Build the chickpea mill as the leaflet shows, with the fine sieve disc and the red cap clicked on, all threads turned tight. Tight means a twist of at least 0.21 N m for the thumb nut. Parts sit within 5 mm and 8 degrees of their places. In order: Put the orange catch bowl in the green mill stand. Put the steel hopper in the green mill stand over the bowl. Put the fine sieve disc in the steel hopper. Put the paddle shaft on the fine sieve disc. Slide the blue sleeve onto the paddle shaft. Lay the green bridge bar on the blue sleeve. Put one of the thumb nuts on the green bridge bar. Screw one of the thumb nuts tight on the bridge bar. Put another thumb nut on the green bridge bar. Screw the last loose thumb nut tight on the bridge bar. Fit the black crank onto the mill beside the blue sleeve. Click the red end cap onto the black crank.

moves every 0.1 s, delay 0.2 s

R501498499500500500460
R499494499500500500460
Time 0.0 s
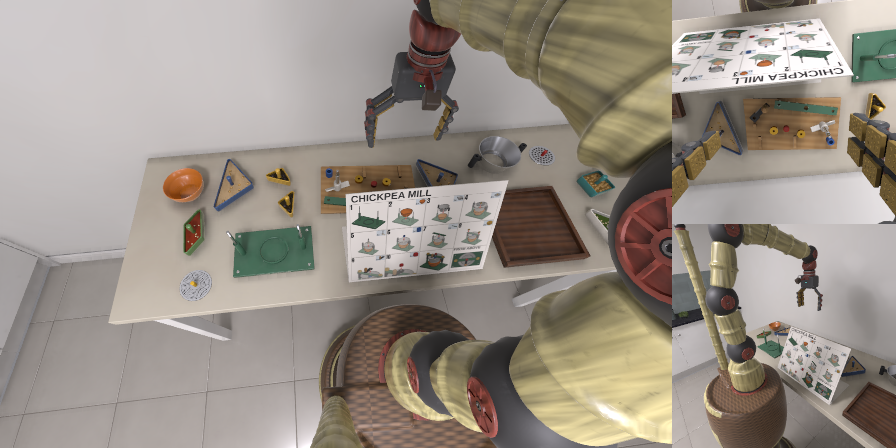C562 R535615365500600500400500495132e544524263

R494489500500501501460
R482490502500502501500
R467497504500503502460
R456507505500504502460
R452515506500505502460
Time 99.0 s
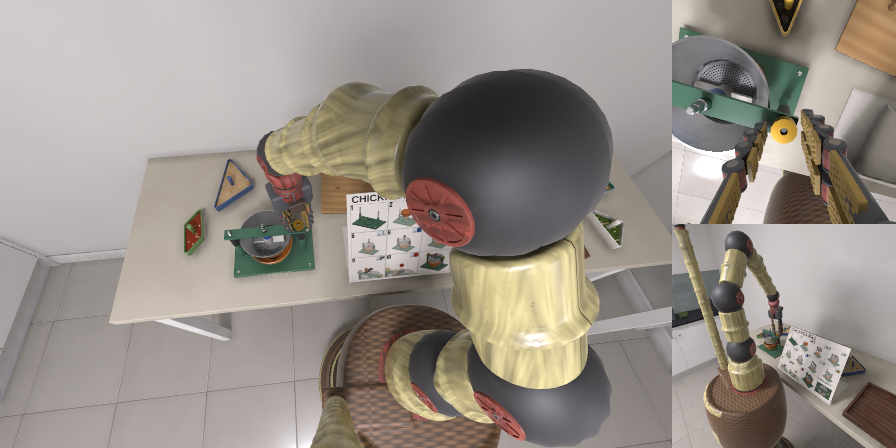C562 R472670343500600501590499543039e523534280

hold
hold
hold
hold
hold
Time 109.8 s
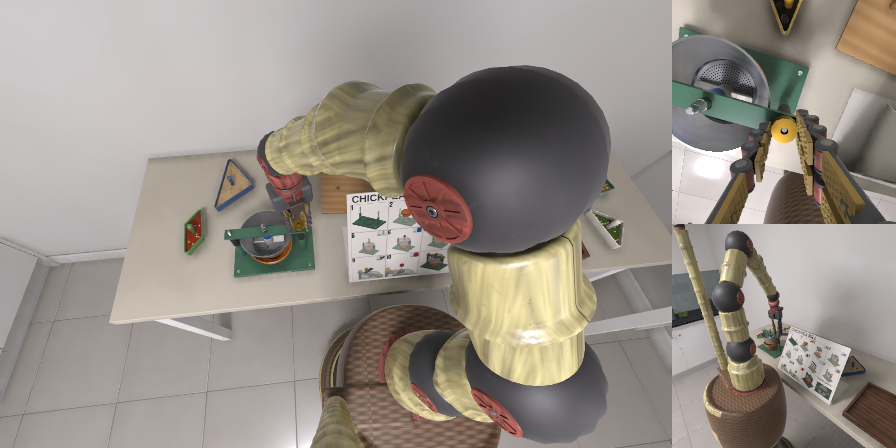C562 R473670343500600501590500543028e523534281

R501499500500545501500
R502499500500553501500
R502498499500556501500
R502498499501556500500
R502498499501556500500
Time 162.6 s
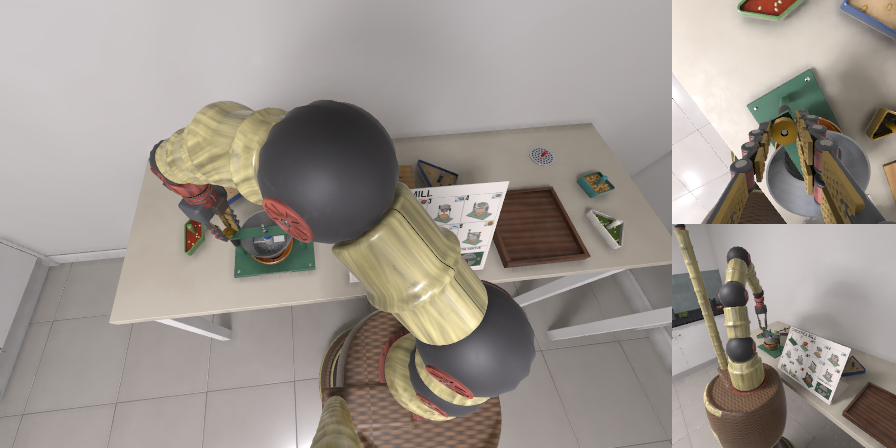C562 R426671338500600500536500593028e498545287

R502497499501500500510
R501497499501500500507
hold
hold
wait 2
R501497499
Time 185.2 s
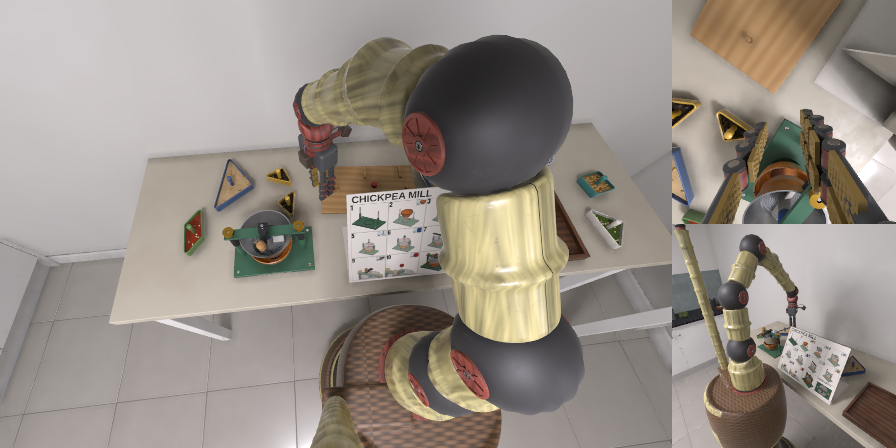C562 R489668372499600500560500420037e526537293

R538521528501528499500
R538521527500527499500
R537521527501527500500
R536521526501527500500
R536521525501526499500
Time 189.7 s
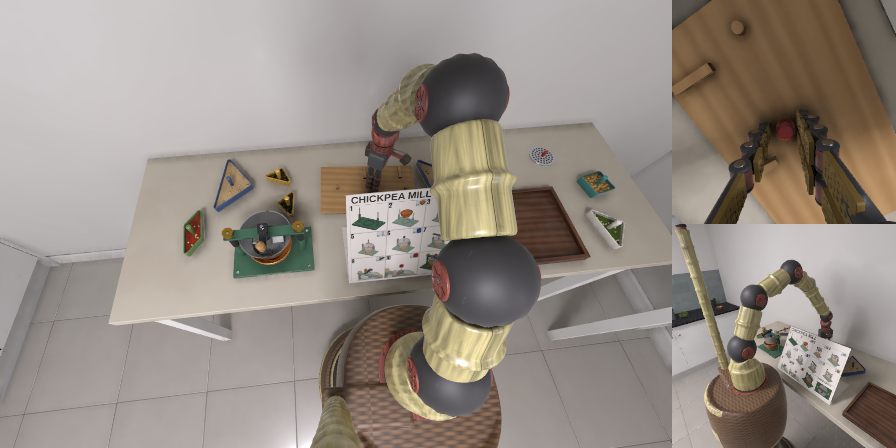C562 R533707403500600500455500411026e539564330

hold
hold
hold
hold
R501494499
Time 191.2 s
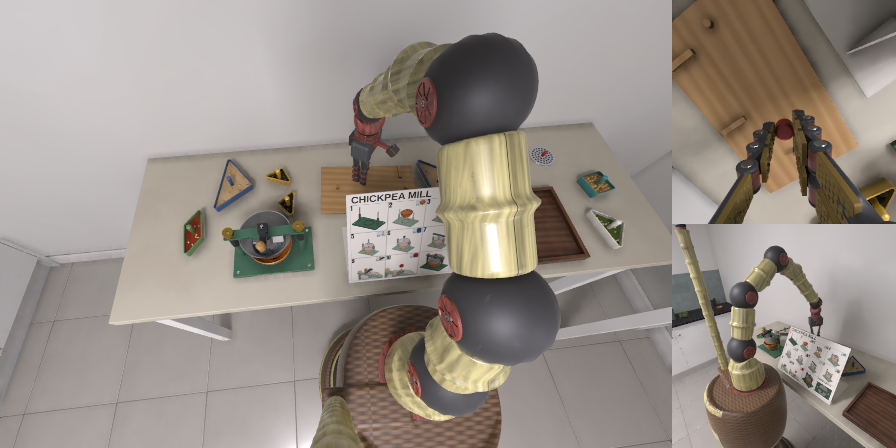C562 R519685394501600501450501413020e533549314

R463480472499504501500
R462481471500504501500
R461481471500504500500
R461481471499504500500
R461481471499503501500
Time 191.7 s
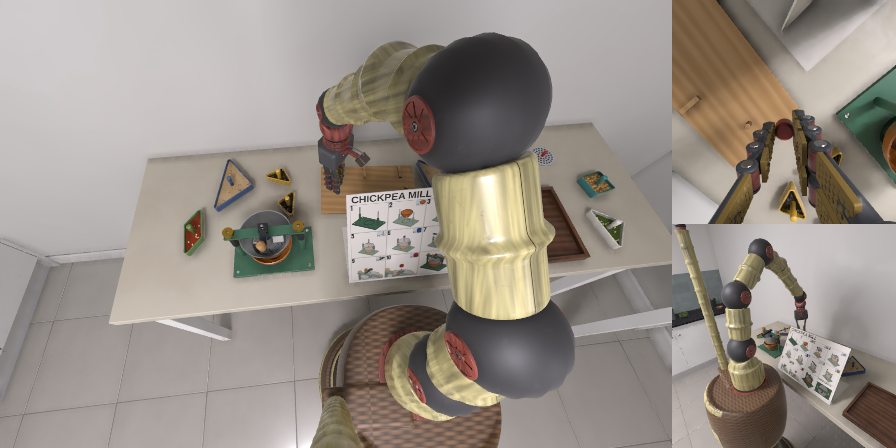C562 R496674377500600502444502417020e527541300

R462481472500503501500
R463482472500504501500
R462483471499504501500
R462483471499504501500
R463483473500504501500
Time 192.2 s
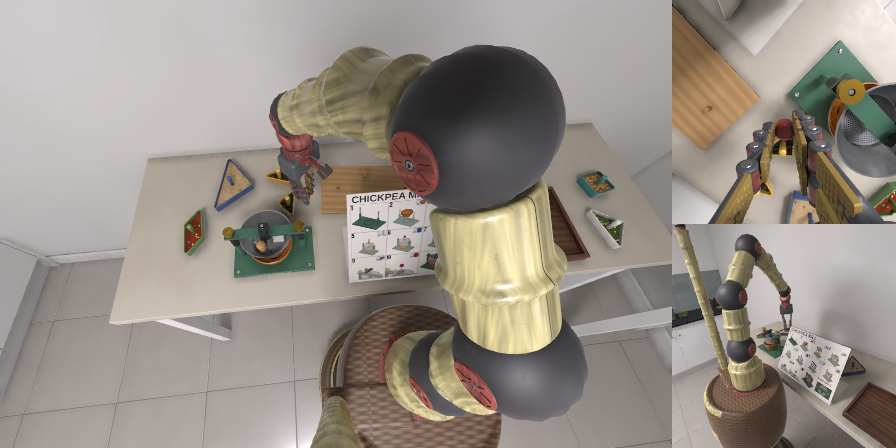C562 R477666364501600502439502421020e522537289

R463484473500503501500
R464486473499503501500
R466488474499503501500
R472492479500503501500
R481496485
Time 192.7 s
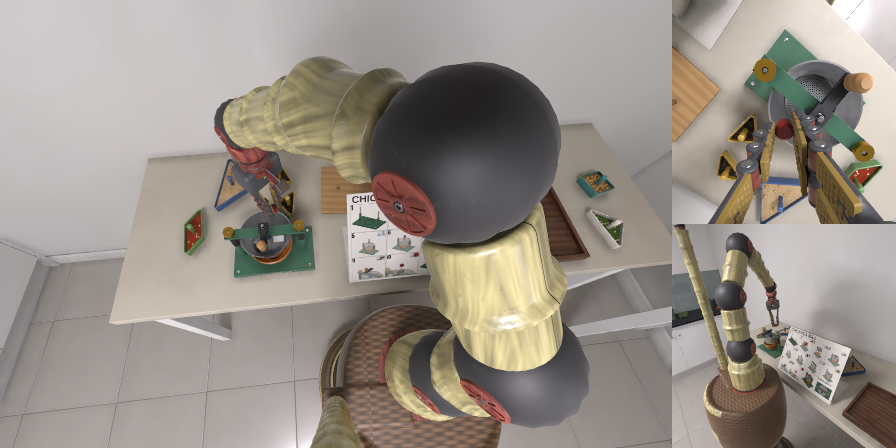C562 R455657348500600502433501426020e518535282

R490499491
R497499496499501500500
hold
hold
R501499499
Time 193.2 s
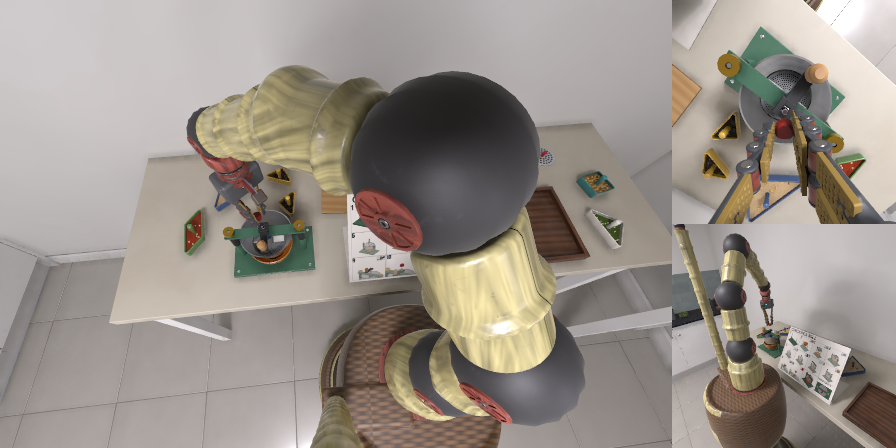C562 R448656343500600501431501428020e515535281

R503502497
R505507494
R507510493
R506510495
R504508497500500501500
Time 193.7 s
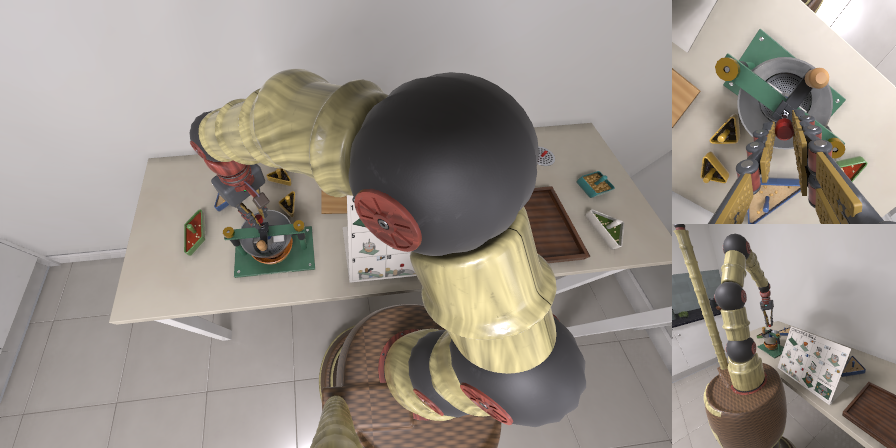C562 R449659342500600501431501428020e515535281

R502505498
R501504499
R501503499
R501504499
R501504499
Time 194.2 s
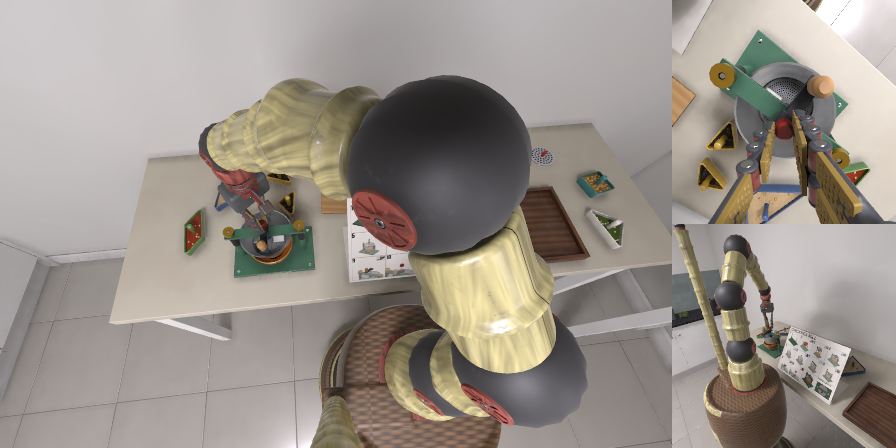C562 R449663341499600501431500428020e514536281

R502503499
hold
hold
hold
R501501499500500500511
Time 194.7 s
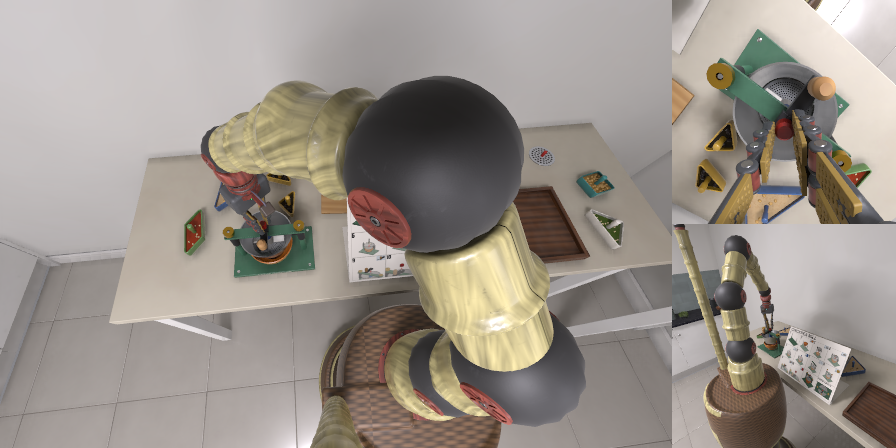C562 R449665341499600501431500428020e514536282

hold
hold
hold
hold
hold
R502494498
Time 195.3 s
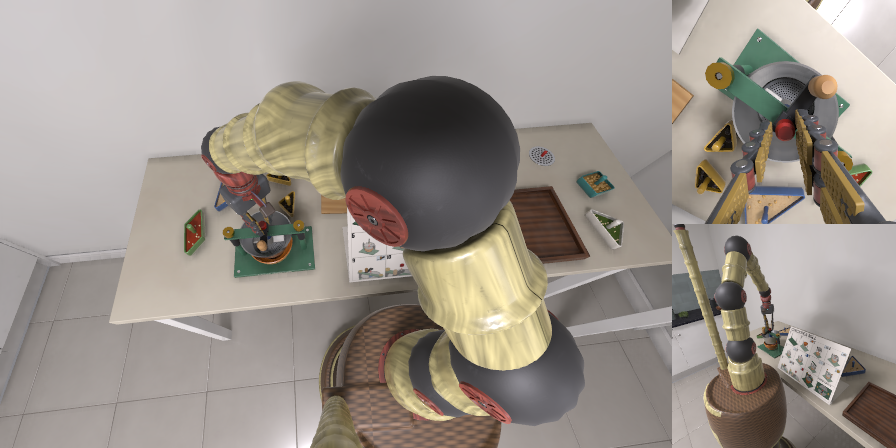C562 R449666341499600501431500428030e514537282

R502489498
R500487498
R499487497
R498490497
hold
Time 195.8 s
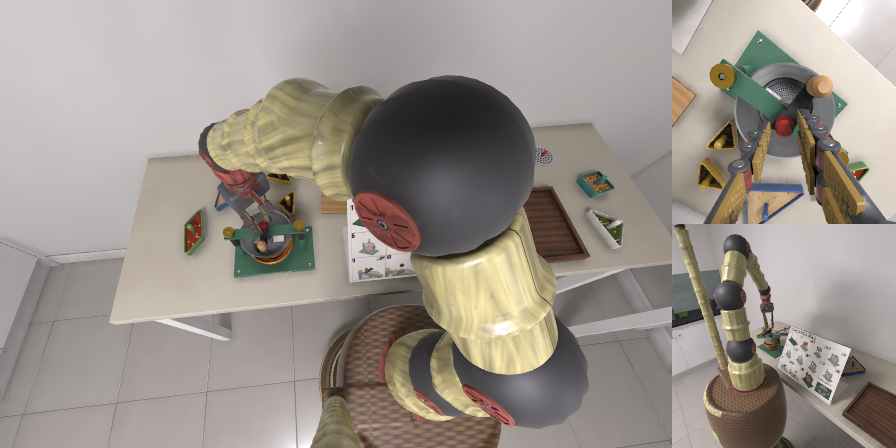C562 R449662340499600501431500428031e515536281

R501498499
hold
hold
R502498499500500500469
hold
R501498499
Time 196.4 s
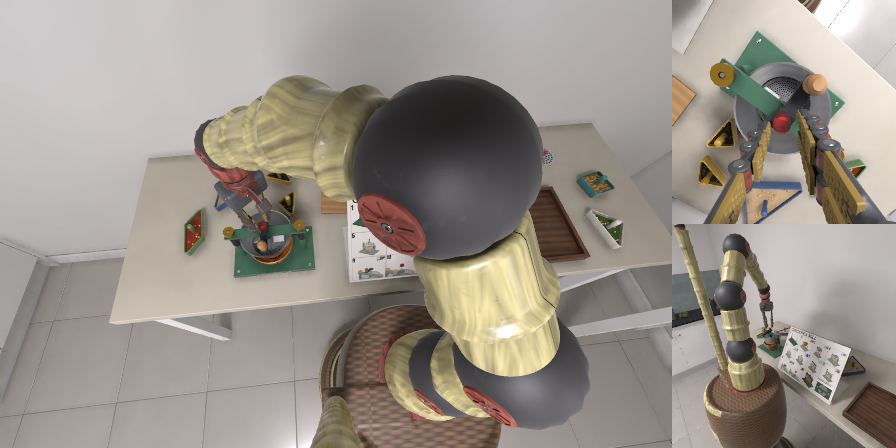C562 R449660340499600501431500428031e515535280

hold
hold
hold
hold
hold
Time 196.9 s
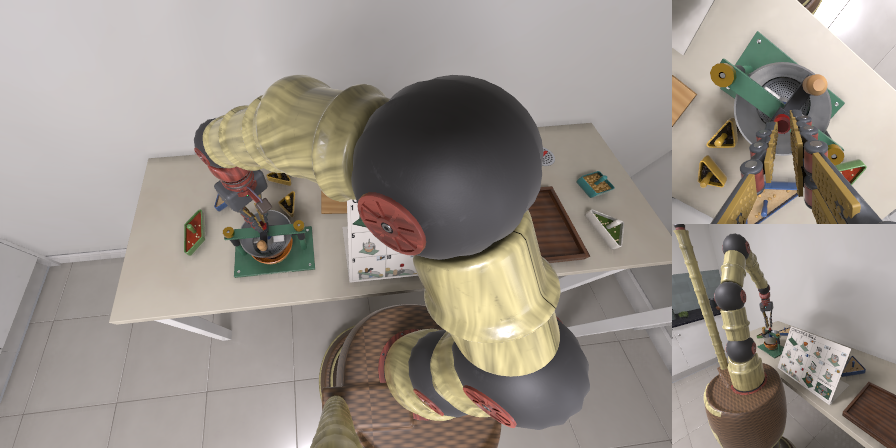C562 R449660340499600501431500428010e515535280

R501502499
R501508499
R501512499
R501513499
R502516498
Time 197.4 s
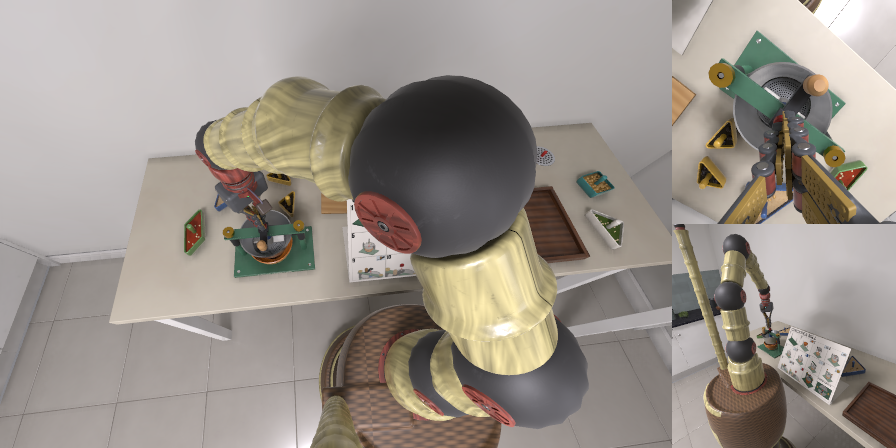C562 R449662340499600501431500428000e514536281

R502522498
R502525499
hold
hold
hold
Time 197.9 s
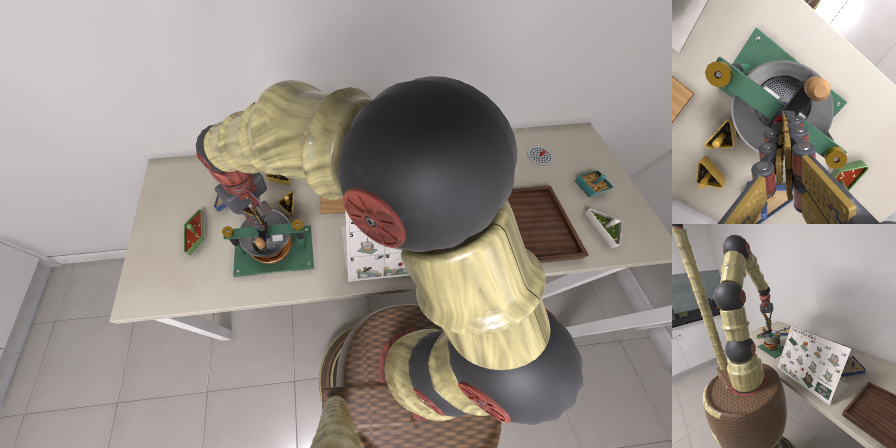C562 R447664342499600502431501428000e511537284

R502522498
R502516498
R502507498
R502494498
R502482498
R503471498
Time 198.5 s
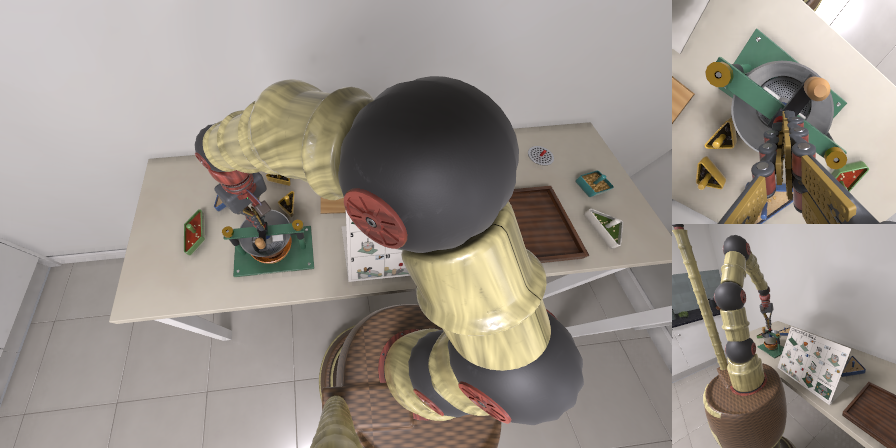C562 R447663341499600502431501428000e512537282

R504474497
R504487497
R501497499
hold
hold
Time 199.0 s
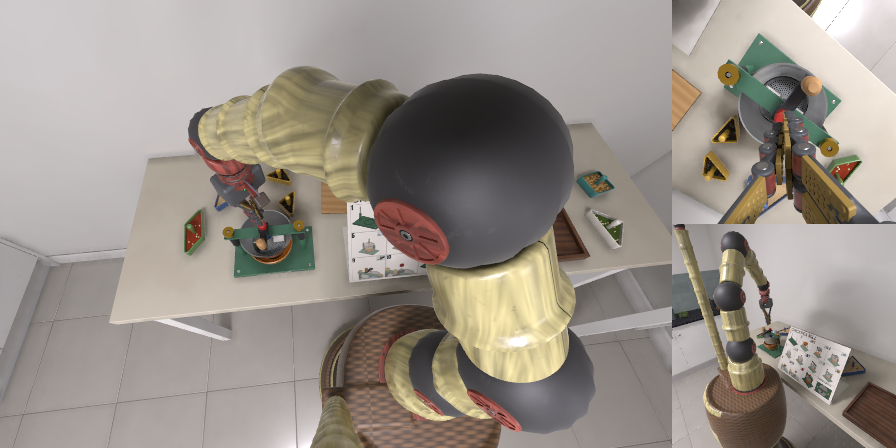C562 R449654340499600501431500428000e517534278

hold
hold
R503497498
hold
hold
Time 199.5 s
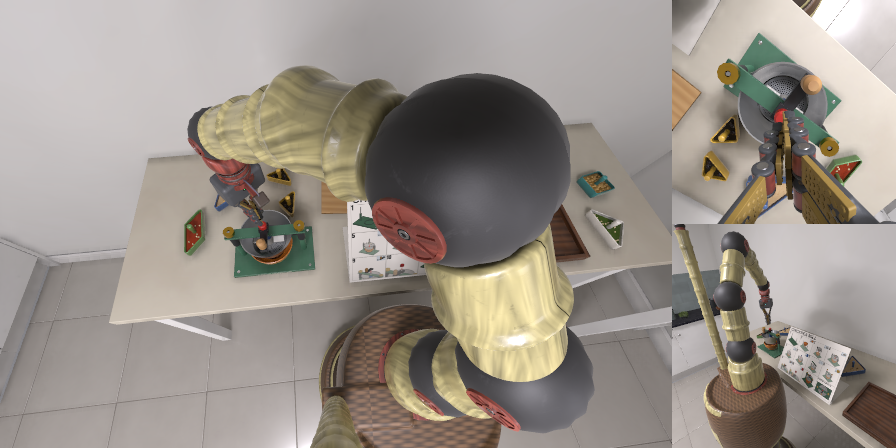C562 R449655340499600501431500428000e517534278

hold
R501492499500500500540
R501483498500500500540
R504471496500500500540
R508463493500500500540
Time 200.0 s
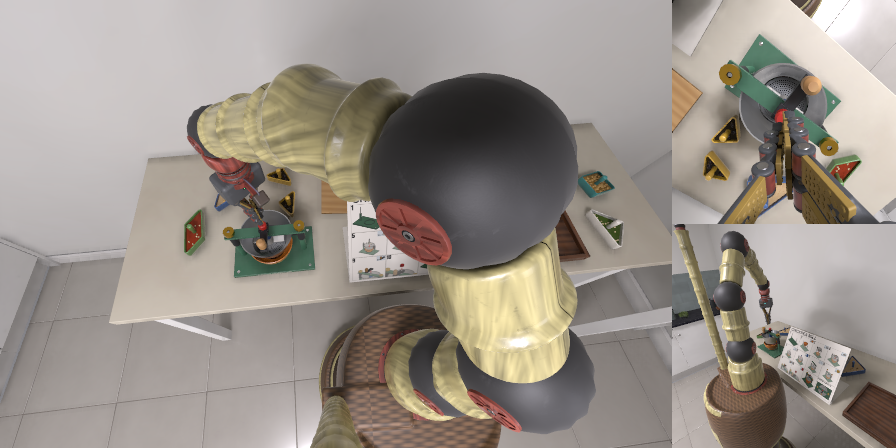C562 R449654340500600501431500428000e518533278

R514459488500500500540
R519460483500500500540
R523467479500500500540
R523474479500500500540
R518482484499500499540
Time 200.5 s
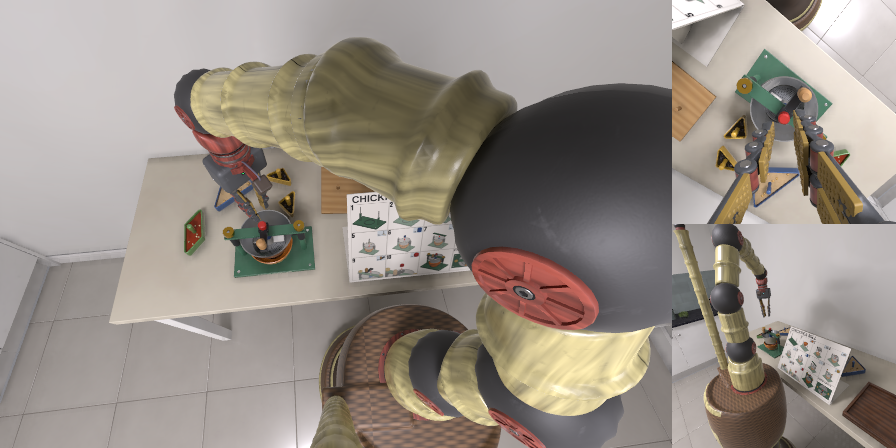C562 R455634334499600501431500428026e528528269

R512488489499500499540
R506495495499500499540
R502498498500500500532
hold
hold
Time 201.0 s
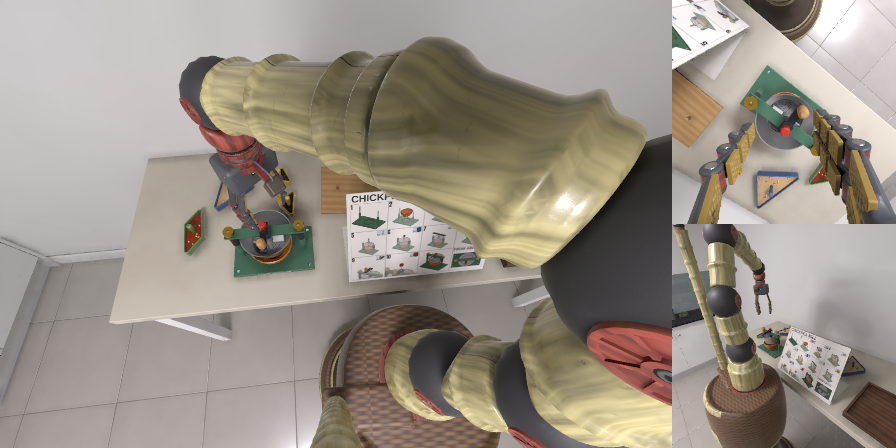C562 R462627329499600501431500428071e536526261

hold
hold
hold
hold
hold
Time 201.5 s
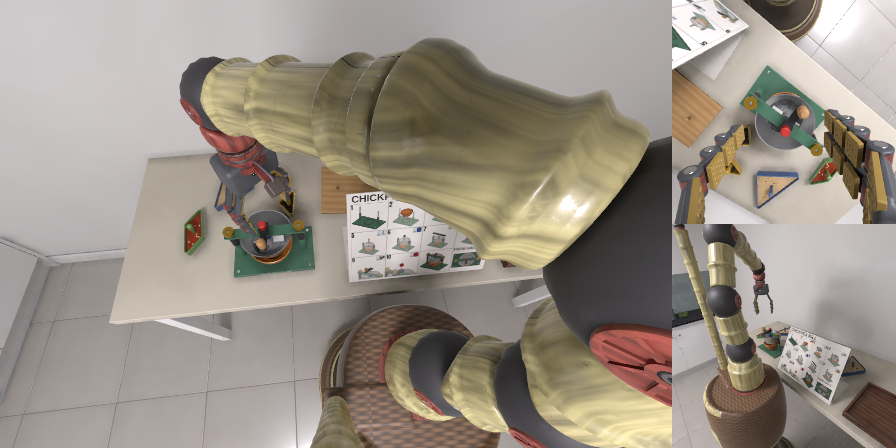C562 R462627328499600501431500428090e536526261

hold
hold
hold
hold
hold
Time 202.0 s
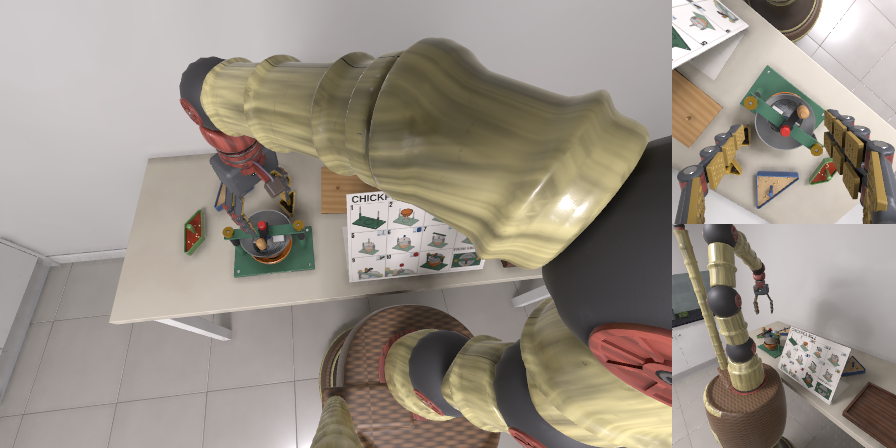C562 R462627328499600501431500428090e536526261

done
